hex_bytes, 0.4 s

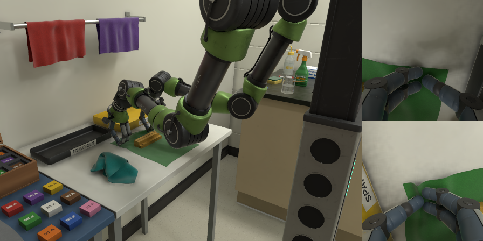R -132 533 1243, 0 100 0, 77 0 -64, 0, tips 0 -7 142, 12 8 144, -12 7 144. L -236 534 1106, 0 100 0, -84 0 54, 0, tips 0 8 142, 12 -9 144, -12 -8 144. Base. Camera 549, 1 37 93, 100 -2 0

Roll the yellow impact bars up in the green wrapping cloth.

8008217FC800800800FFF8008567DB8007B77EB8007BE7E98027E0800800800800FFF80089186380079E84180079B842800800800
